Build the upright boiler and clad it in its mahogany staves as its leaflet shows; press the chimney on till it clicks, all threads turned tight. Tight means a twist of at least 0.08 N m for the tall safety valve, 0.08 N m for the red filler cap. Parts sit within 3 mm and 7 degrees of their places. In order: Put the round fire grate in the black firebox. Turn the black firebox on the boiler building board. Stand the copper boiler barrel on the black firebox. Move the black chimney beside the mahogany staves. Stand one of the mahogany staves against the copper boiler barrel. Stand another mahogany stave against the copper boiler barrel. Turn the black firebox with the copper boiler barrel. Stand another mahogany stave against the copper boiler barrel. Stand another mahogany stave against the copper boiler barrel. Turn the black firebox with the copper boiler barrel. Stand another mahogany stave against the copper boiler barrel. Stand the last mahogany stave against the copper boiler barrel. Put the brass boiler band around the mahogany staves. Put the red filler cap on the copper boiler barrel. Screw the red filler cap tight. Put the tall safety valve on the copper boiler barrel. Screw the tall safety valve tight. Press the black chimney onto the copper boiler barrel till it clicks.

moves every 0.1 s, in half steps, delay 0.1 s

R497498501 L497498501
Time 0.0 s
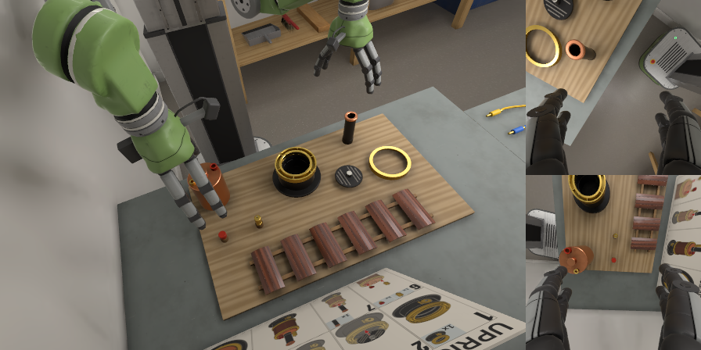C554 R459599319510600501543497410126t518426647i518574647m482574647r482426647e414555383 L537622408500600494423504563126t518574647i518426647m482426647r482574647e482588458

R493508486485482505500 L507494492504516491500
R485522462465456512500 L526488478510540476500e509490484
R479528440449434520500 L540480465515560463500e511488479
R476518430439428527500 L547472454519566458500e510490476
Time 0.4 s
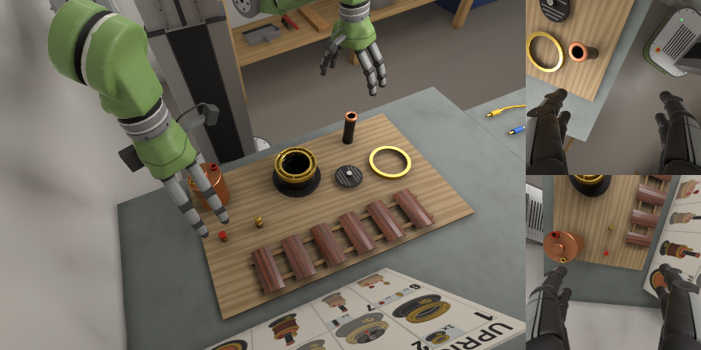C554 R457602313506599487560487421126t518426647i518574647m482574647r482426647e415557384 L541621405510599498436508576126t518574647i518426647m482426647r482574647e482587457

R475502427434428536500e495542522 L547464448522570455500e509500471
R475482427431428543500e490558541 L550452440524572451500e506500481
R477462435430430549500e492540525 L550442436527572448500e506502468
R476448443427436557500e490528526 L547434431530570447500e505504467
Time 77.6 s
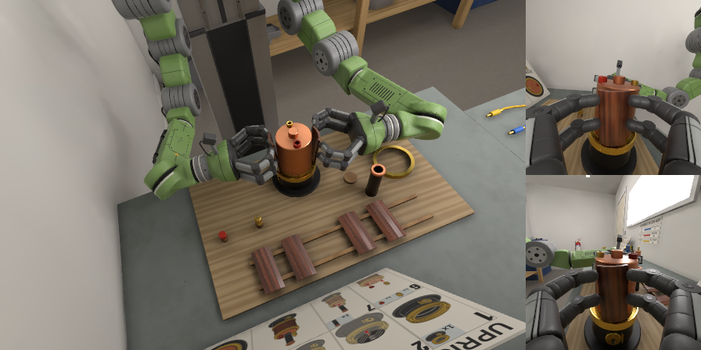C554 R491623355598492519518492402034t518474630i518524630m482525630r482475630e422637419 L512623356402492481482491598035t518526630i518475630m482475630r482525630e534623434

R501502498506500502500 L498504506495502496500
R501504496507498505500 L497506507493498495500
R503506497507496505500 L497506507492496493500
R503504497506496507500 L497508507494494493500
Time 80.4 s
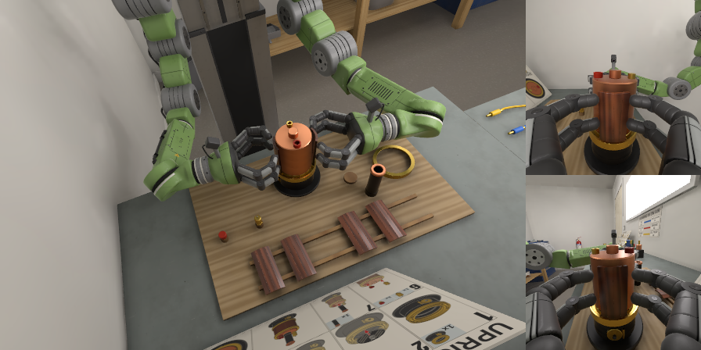C554 R492625353598497520520501402047t518468630i518531630m482531630r482469630e422637417 L511625357402497481481499598036t518526631i518475630m482475631r482525631e533624435

Lt500502499i500500499m500505500r500500499
Li500500499m500505500r500500499
Lm500505500
Lt500501500m500505500
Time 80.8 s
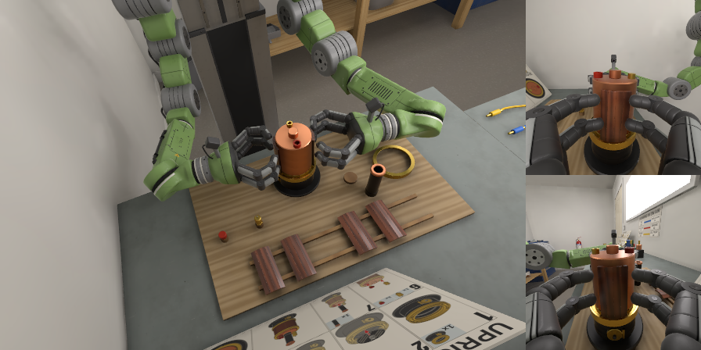C554 R492625353598497520520501402047t518468630i518531630m482531630r482469630e422637417 L511625357402497480480499598036t518527630i518475630m482480631r482524630e533624435

Lm500505500
Lm500505500
Lm500505500
Lm500505500
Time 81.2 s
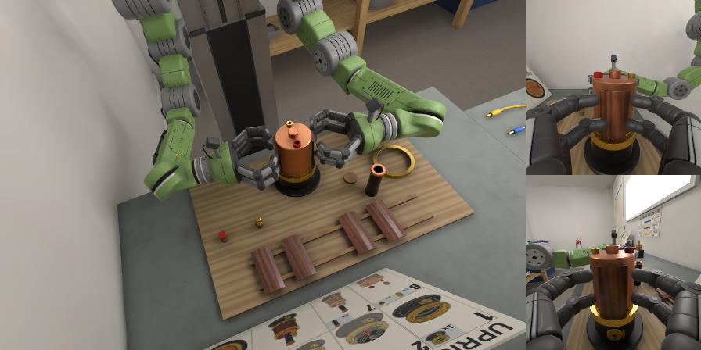C554 R492625353598497520520501402047t518468630i518531630m482531630r482469630e422637417 L511625357402497480481499598037t518528631i518475630m482486631r482524630e533624435

Lt500496500i500501500m500501499r500499500
Lt500494499i500505499m500504498r500495499
Lt500493498i500506498m500504497r500494498
Lt500495499i500506498r500494498
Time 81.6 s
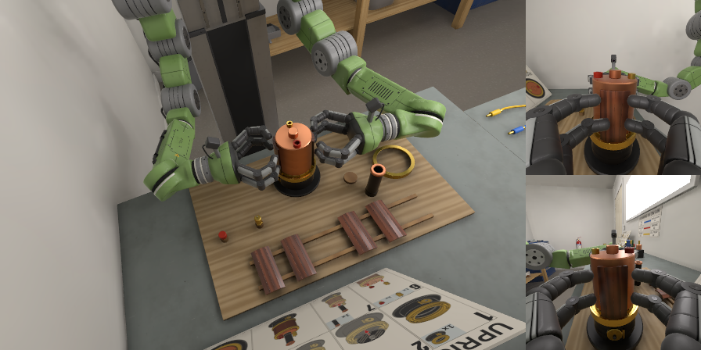C554 R492625353598497520520501402047t518468630i518531630m482531630r482469630e422637417 L511625357402497481481499598030t518523630i518477630m482489630r482522630e533624435

Lt500499501i500500501m500500501r500499501
Lt500496502i500503502m500502503r500497502
Lt500496501m500502502r500497502
Lt500495500i500504501m500504501r500496501
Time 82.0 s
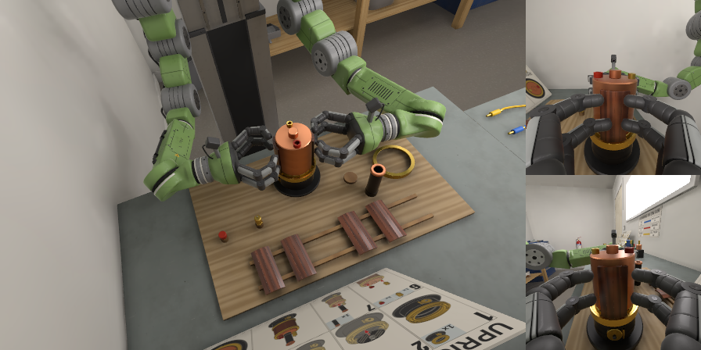C554 R492625353598497520520501402047t518468630i518531630m482531630r482469630e422637417 L511625357402497481481499598022t518519631i518481630m482491630r482518630e533624435

Lt500495500i500505500m500504500r500495500
Lt500495500i500505500r500495500
Lt500496500i500505500r500495500
Lt500496500i500505500r500495500
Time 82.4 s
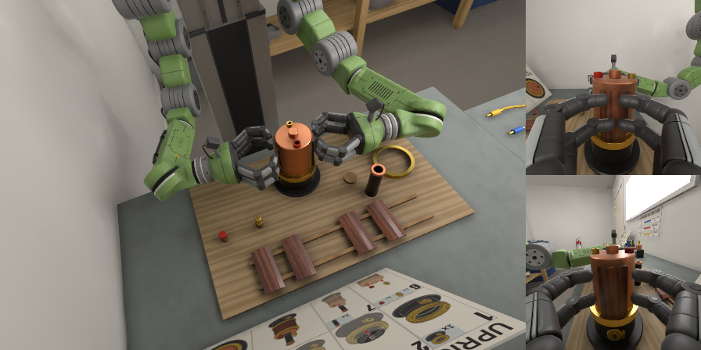C554 R492625353598497520520501402047t518468630i518531630m482531630r482469630e422637417 L511625357402497480481499598009t518512631i518487631m482496630r482512631e533624435

Lt500496500i500505500r500495500
Lt500496500i500505500r500495500
R499500502 Lt500495500i500505500r500495500
Lt500495500i500505500r500495500
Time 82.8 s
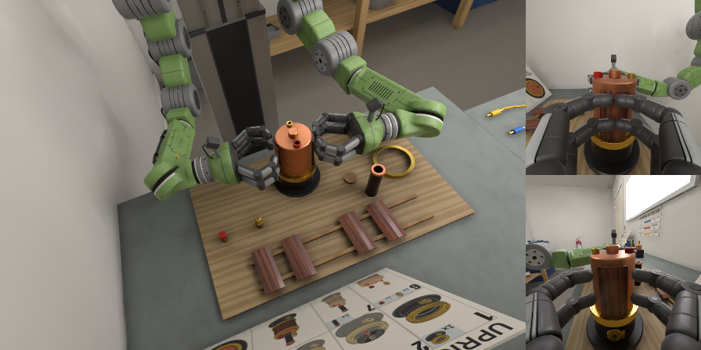C554 R492625353598497520520500402047t518468630i518531630m482531630r482469630e422637417 L511625357402497481481499598000t518507631i518493631m482495631r482508631e533624435

Lt500499499i500503498m500504498r500496498
Lt500498498i500504498r500495498
Li500504497
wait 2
L495500502
L493500501r500496498
L491498501m500505498
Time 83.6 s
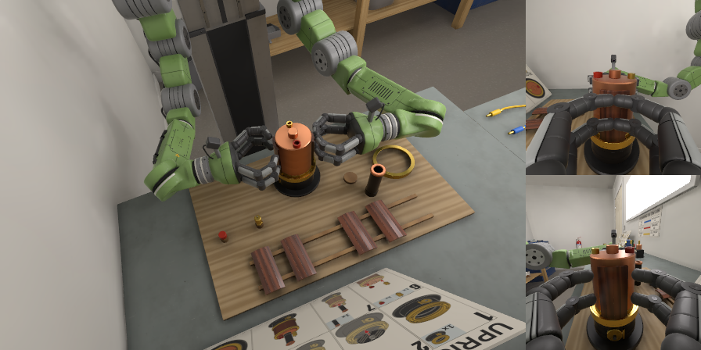C554 R492625353598497520520501402047t518468630i518531630m482531630r482469630e422637417 L511625357402497480480499598000t518506631i518494630m482495631r482507631e533624436

L489498500
Lr500497498
R497498501 Lt500498499
hold
Lm500504499r500497499
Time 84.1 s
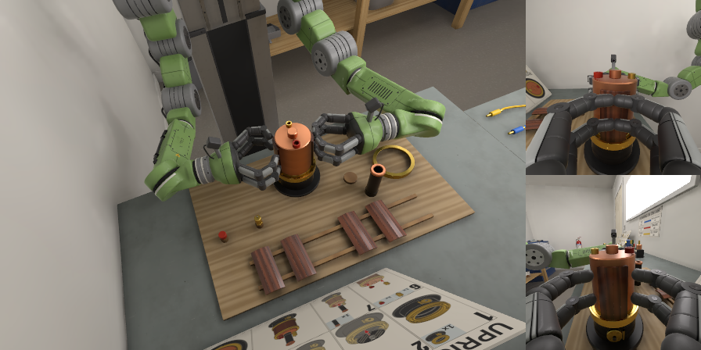C554 R492625353598497520520501402047t518468630i518531630m482531630r482469630e422637417 L511625357402497480480499598000t518506631i518494630m482495630r482508630e533624436

Lt500499499i500503498
Lt500497498i500505497m500506498r500494498
L495500502
L503500503t500504500i500497499m500498500r500502500
L513498505t500516502i500484502m500483502r500515502
L522498505t500524502i500475501m500474501r500524501
L524500505t500521500i500477501m500475501r500522501
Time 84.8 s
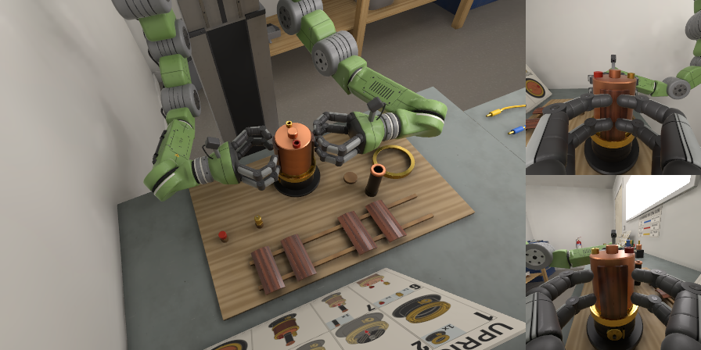C554 R491625353598497519520501402047t518468630i518531630m482531630r482469630e422637417 L513625357402497480481499598023t518521632i518482631m482483631r482519631e534624435

L516500504t500512499m500485500
L506498502
hold
hold
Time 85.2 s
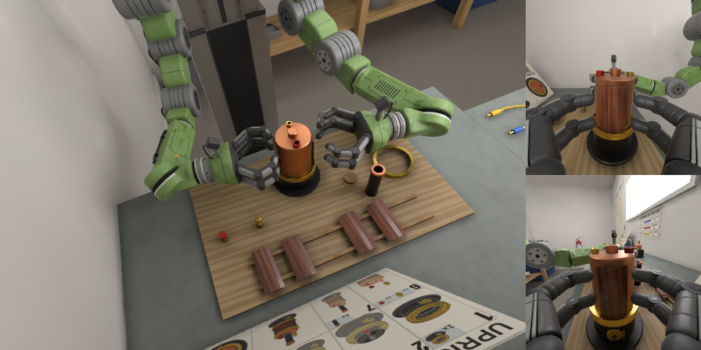C554 R492625353598497520520501402047t518468630i518531630m482531630r482469630e422637417 L515625357402497480481499598049t518533631i518468631m482468632r482532632e535623435

hold
hold
R494498500t500500501i500502501m500501501r500499501 L501500503501500498500t500502503i500497504m500497504r500503504
R487498495 L504500506501498496500t500505509i500491512m500492511r500508511
R476492486 L505500509504494491500t500513515i500491513m500491513r500508513
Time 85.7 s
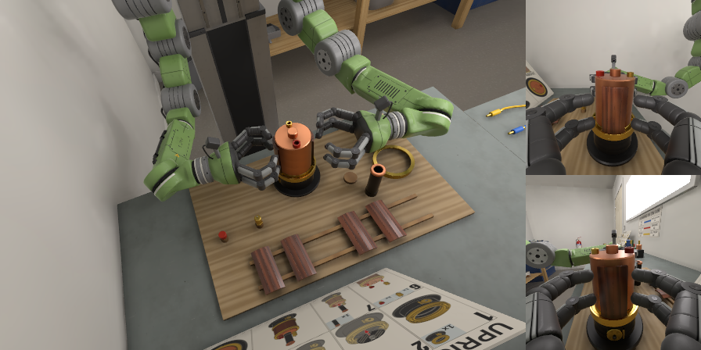C554 R491625353598497520520501402048t518468631i518532631m482532631r482468631e422637417 L515625358402498480480498598052t518534633i518466633m482466634r482535634e535623435

R467484474501502503500 L503502510507488483500t500516512i500488510m500487510r500512510
R468478461505506509500 L501502513510484476500t500517506i500483505m500482505r500517505
R475478451510514519500 L500506517512482470500t500517501i500480502m500480502r500520502
R490490444519524533500 L496506520514480465500t500516500i500483501m500483501r500518501
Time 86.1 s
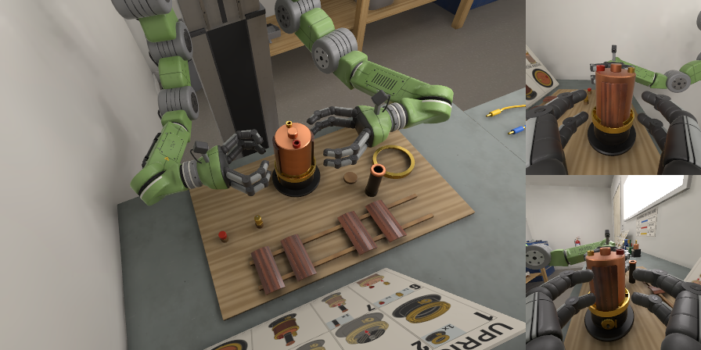C554 R486622348598499518518502402049t518468631i518533631m482532631r482468631e421635413 L516626359404509473473497596083t518550647i518451646m482451646r482548646e533624440

R505500446523530544500 L493506519515476463500
R514508456522530541500 L493506517511478468500
R513510467518526535500 L495504513508484475500
R513510473516524530500 L496504511508488480500
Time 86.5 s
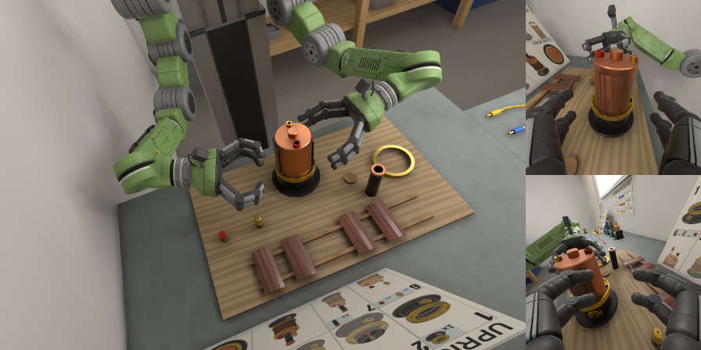C554 R486623336597523502498519402049t518468631i518533631m482532631r482468631e421631408 L515628362415534461457496590115t518566647i518435647m482434647r482566647e527625449

R513510473514522529500 L494504509507488481500
R512508477514520525500 L493506506506490485500
R508506480511516522500 L491504505504492491500
R507506481510514519500 L492504503503492493500
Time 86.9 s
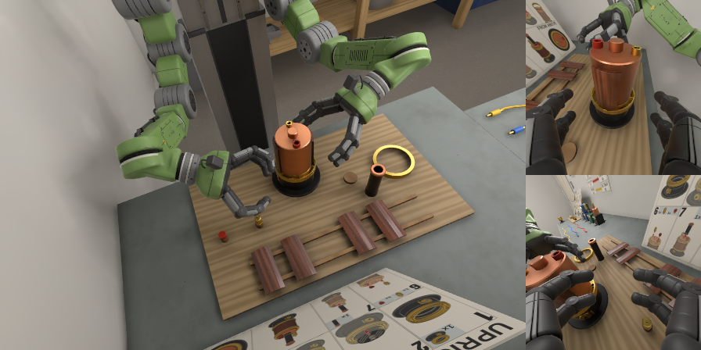C554 R488626329589544491477528407049t518468631i518533631m482532631r482468631e424628405 L514630363424548456448498586116t518566647i518434647m482434647r482566647e523625453

R509506484510514519500 L494506504503492493500
R509506484510514519500 L494506504503492493500
R510506480510516523500 L492506503502492494500
R518512466518524535500 L485512500502488494500
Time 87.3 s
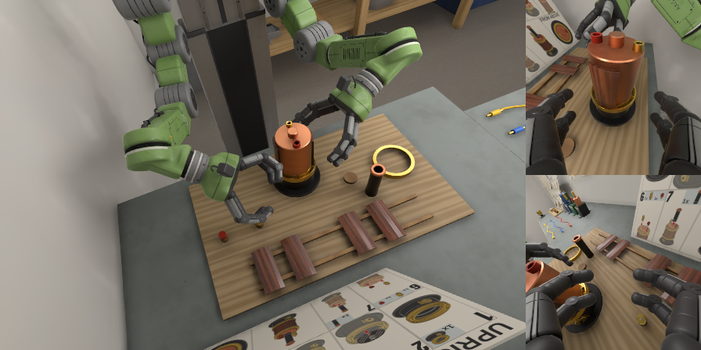C554 R490628325581556486464531412049t518468631i518533631m482532631r482468631e427624402 L513631364430553452443499582116t518566647i518434647m482434647r482566647e521626456

R524520451527534550500 L477520497502482494500
R528522440531542558500 L474526494499480497500
R528522440530544560500 L475528492496480500500
R530520441531542558500 L476526490494482504500
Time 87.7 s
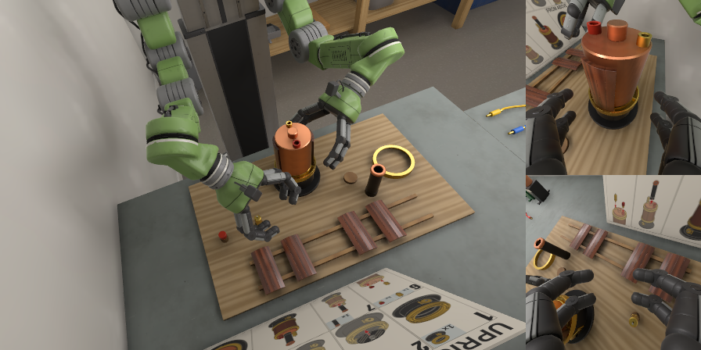C554 R493632316558580484439530427049t518468631i518533631m482532631r482468631e434615392 L510635363436555446435500576116t518566647i518434647m482434647r482566647e517629460

R530520443529540557500 L476522490494484504500
R525518450523534550500 L478518491496488505500
R519514458518530542500e571414432 L481514493496492505500e496504511
R515512467515524532500 L486510492496492505500
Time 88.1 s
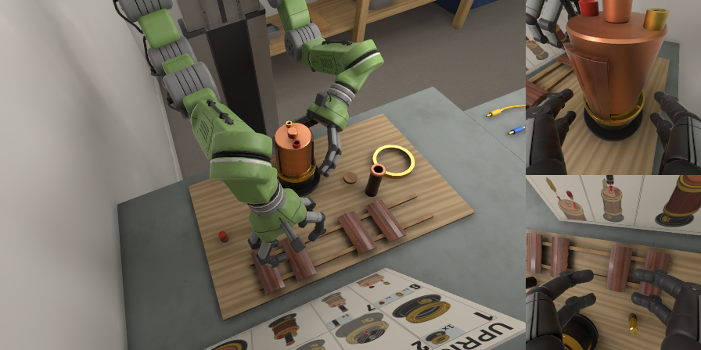C554 R498638304519598492413514452049t518468631i518533631m482532631r482468631e451595376 L505640360442552437427500568116t518566647i518434647m482434647r482566647e514632467

R511508479510518523500 L488510493495492502500
R504502489505510515500 L488510493497494503500
L488508493497496503500
L491506496497496503500
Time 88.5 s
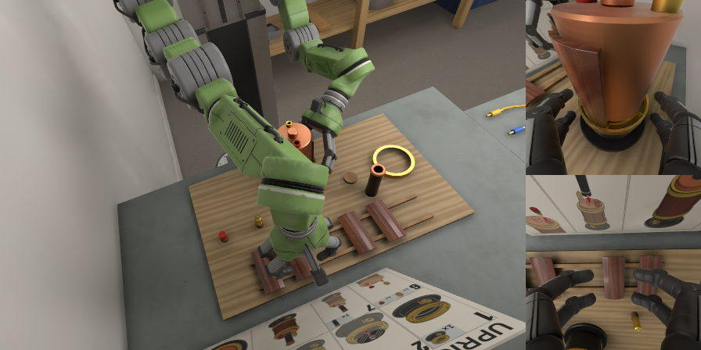C554 R500640299501600500406501465049t518468631i518533631m482532631r482468631e461580366 L503642358444549433424500565116t518566647i518434647m482434647r482566647e513633469

R499500502 L493504497
R499500502
L498500499500498500500
hold
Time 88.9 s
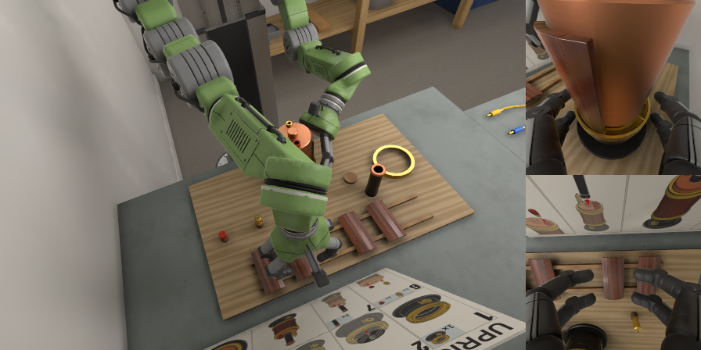C554 R500640299500600500406500465049t518468631i518533631m482532631r482468631e461580366 L502643357444547432422500563116t518566647i518434647m482434647r482566647e512634470

hold
hold
Lt500494500i500505500m500504500r500496500
hold
Lm500504500r500496500
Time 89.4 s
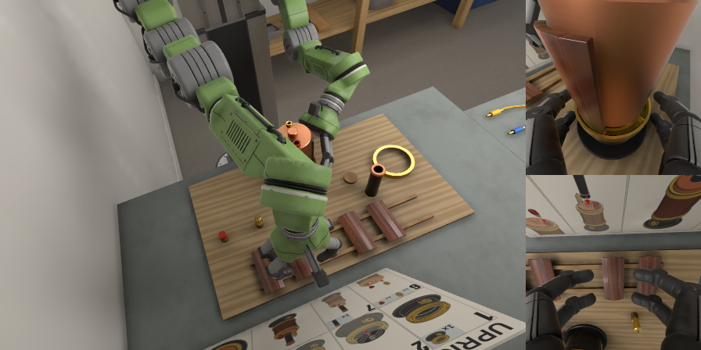C554 R500640299500600500406500465049t518468631i518533631m482532631r482468631e461580366 L502643356445547431422500562110t518563647i518437647m482436647r482564647e512634470

Li500504500m500504500r500496500
Lt500499500i500504500m500504500r500496500
Lt500499500i500505500m500504500r500496500
Lt500497500i500505500m500504500r500496500
Li500505500m500504500r500496500
Lt500497500i500505500m500504500r500496500
Lt500497500i500499500m500504500r500496500
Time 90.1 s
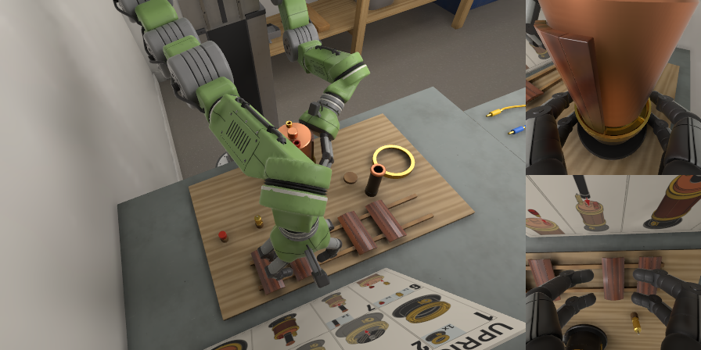C554 R500640299500600500406500465049t518468631i518533631m482532631r482468631e461580366 L502643356445547431422500562097t518557647i518445647m482444647r482556647e512634470

Lt500497500i500499500m500504500r500496500
Lt500497500m500504500r500496500
Lt500496500m500504500r500495500
Lm500504500
Lt500501500m500499500r500495500
Lr500495500
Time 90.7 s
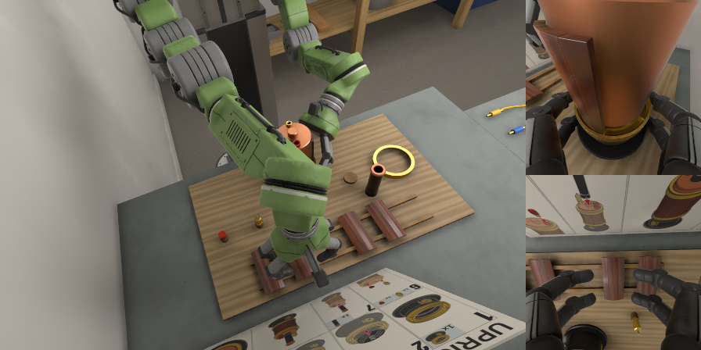C554 R500640299500600500406500465049t518468631i518533631m482532631r482468631e461580366 L502643356445547431422500562095t518555647i518444646m482448647r482549647e512634470

Lt500495500i500508501m500508500r500493500
Lt500481499i500528499m500527497r500474497
Lt500468496i500545494m500544491r500458491
Lt500465495i500550490m500549488r500452487
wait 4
L499498502500506500500
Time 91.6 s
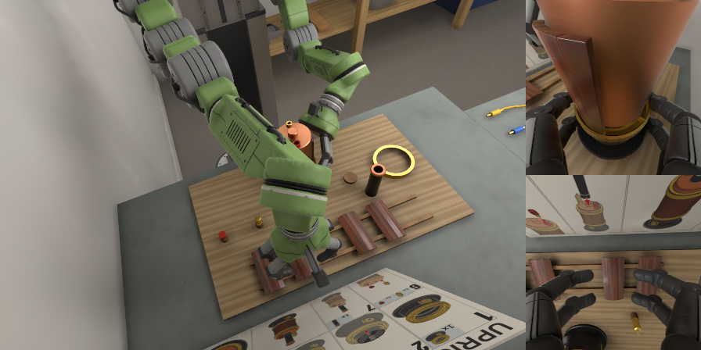C554 R500640299500600500406500465049t518468631i518533631m482532631r482468631e461580366 L502644356445547431422500562089t518551647i518447647m482452646r482547646e512634470

L500498500500512500500
L503498499499524502500
L503498499497536501500
L503498497497548501500
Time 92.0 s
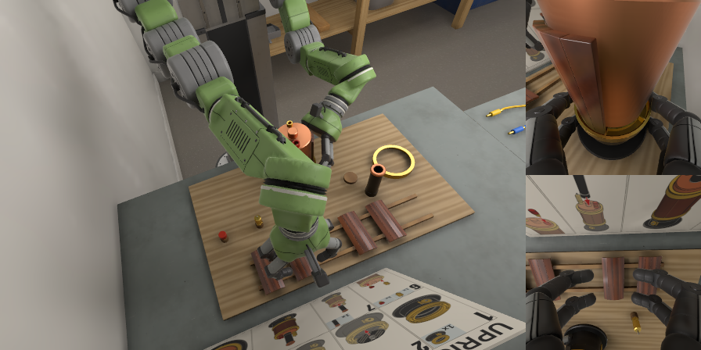C554 R500640299500600500406500465049t518468631i518533631m482532631r482468631e461580366 L502644356436547439431500572089t518552647i518447646m482452646r482547646e515633464

L502498494500554500500
L503498493500558500500
L502498494500558500500
L500498494499560502500
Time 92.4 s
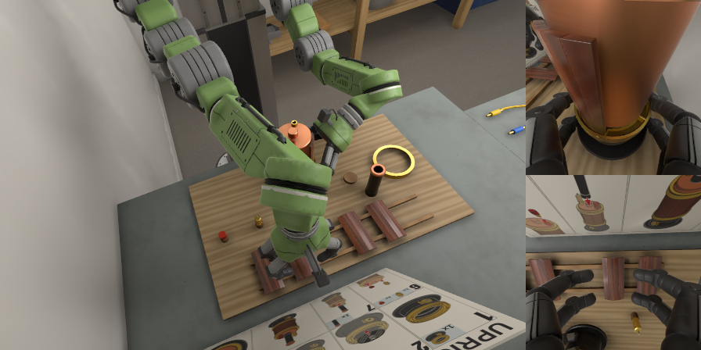C554 R500640299500600500406500465049t518468631i518533631m482532631r482468631e461580366 L502644356421547462456500590089t518552647i518447646m482452646r482547646e520631452

L500498494499558502500
L499498493499554502500
L498498495500546500500
L495498496500536500500
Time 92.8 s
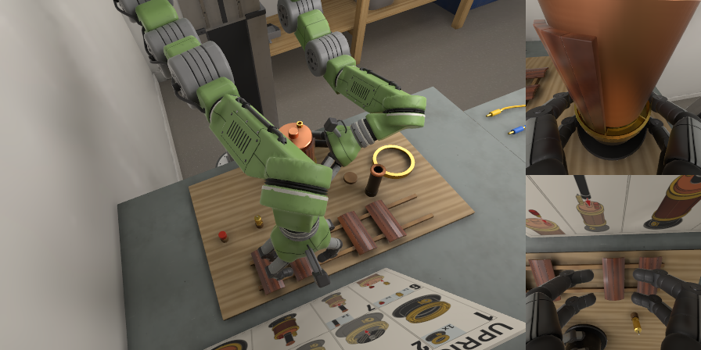C554 R500640299500600500406500465049t518468631i518533631m482532631r482468631e461580366 L503644355412547494493500600089t518552647i518447646m482452646r482547646e528620431

L496498499500524500500
L496498500499514502500
L495498502
hold
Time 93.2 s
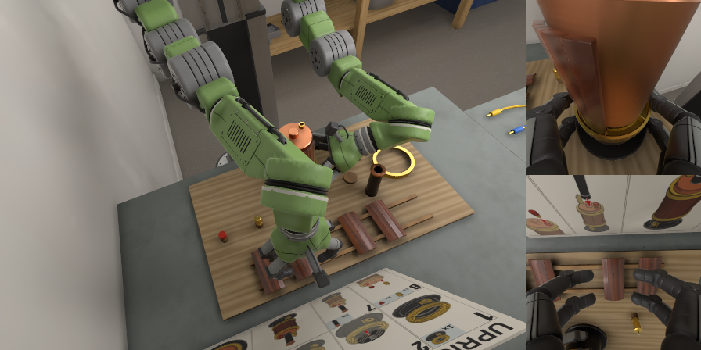C554 R500640299500600500406500465049t518468631i518533631m482532631r482468631e461580366 L503644355412547501502500600089t518552647i518447646m482452646r482547646e529617426

hold
Lt500482499i500526499m500525498r500475497
Lt500499500i500500501m500500501r500500501
Lt500501500i500499500m500499500r500501500
Lt500501500i500499500m500499500r500501500
Lt500502500i500499500m500499500r500501500
L497498503500504500500t500502500i500498500m500499500r500502500
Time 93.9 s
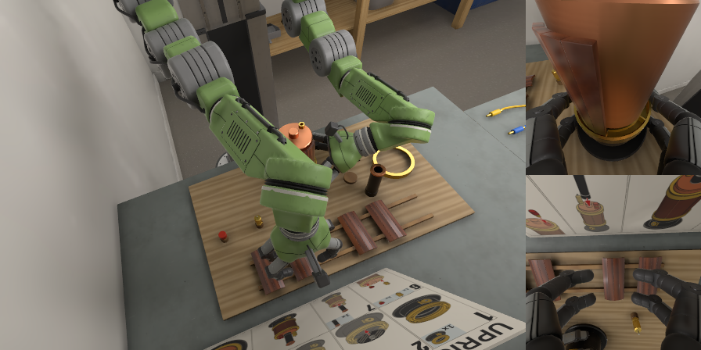C554 R500640299500600500406500465049t518468631i518533631m482532631r482468631e461580366 L502643355412547503503500600094t518554646i518444647m482449646r482549647e530617426

Lt500507500i500492500m500491500r500510500
Lt500508500i500490500m500487500r500513500
Lt500506500i500494500m500490500r500510500
Lt500502500i500499500m500496500
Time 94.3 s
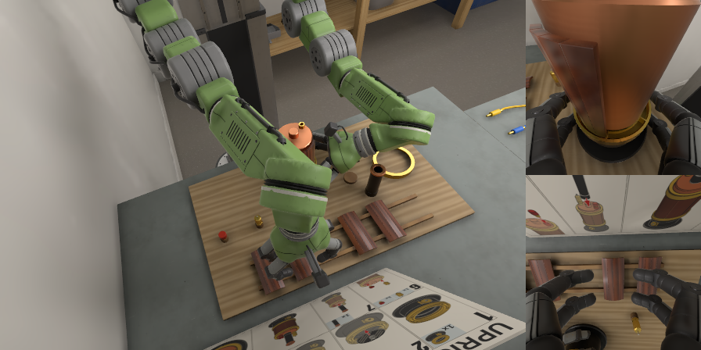C554 R500640299500600500406500465049t518468631i518533631m482532631r482468631e461580366 L502643355412547504505500600107t518560647i518438647m482441646r482558647e530616425

Li500503500
Lm500501500
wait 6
L502496501
L506492502499498497500
